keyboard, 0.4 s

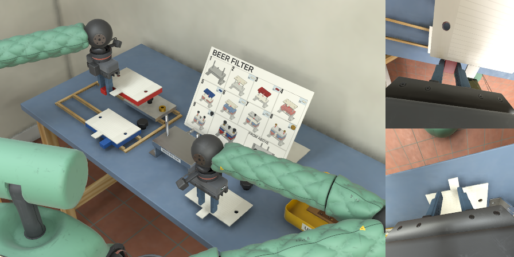R 27 1084 985, 1 100 0, -73 1 68, 37. L -305 946 1382, -1 100 0, 73 0 -68, 25. Camera 1145, -1 63 78, 100 1 0

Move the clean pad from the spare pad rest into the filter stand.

R> a10 w1 L> x12
